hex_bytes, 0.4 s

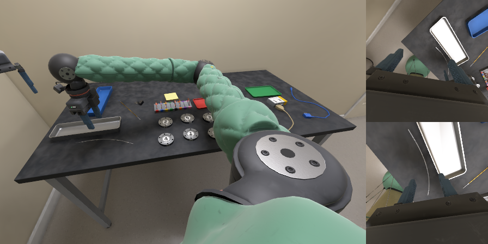R -350 381 442, 0 100 0, 0 0 100, 56. L -542 243 397, 0 100 0, 65 0 76, 110. Camera 492, 0 66 75, 100 -1 0

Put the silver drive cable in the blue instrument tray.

7D97F38EA8007FF7FACB8801801801800800800000
